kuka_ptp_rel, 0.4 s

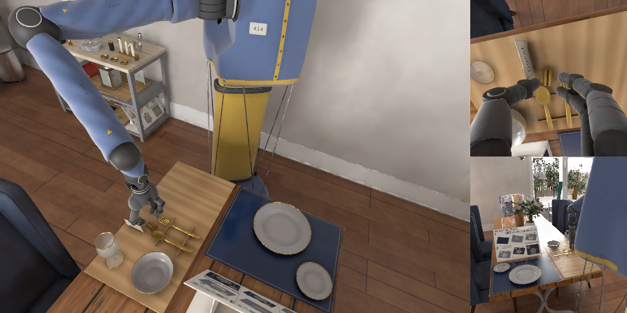R joints 83 68 -121 107 -55 -13 -7, 571 -516 842, 0 1 -100, -67 74 0, 30, tips 0 -27 176, 15 25 178, -15 25 178. Torso joints 890. Camera 1159 -369 1758, -68 20 -70, 18 98 10

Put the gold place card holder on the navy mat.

PTP_REL {A1 -3.39, A2 -2.37, A3 0.00, A4 -2.99, A5 2.99, A6 -1.07, A7 -0.64}
GRIP(30.0)
